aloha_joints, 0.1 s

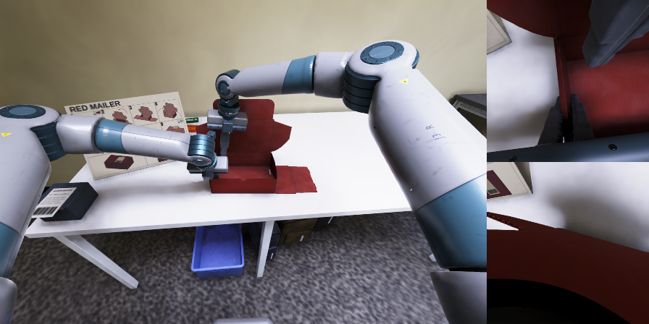R joints 108 6 -112 75 115 -67 56, 682 64 126, 5 16 -99, 10 -98 -15, 0. L joints 95 29 -108 114 59 -73 92, 646 105 26, 46 0 -89, -1 -100 -1, 13. Torso joints 541. Base. Head -1 41. Camera 141 -1 544, 75 -2 -66, -2 -100 0
[1.664, 0.514, -1.889, 1.996, 1.025, -1.278, 1.606, 0.10, 1.888, 0.109, -1.954, 1.301, 2.005, -1.170, 0.973, 0.00, 0.541, 0.000, 0.000, 0.000, -0.022, 0.711]

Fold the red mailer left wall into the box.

[1.665, 0.514, -1.889, 1.995, 1.026, -1.278, 1.605, 0.10, 1.856, 0.033, -1.962, 1.229, 1.993, -1.140, 1.088, 0.00, 0.541, 0.000, 0.000, 0.000, -0.022, 0.711]
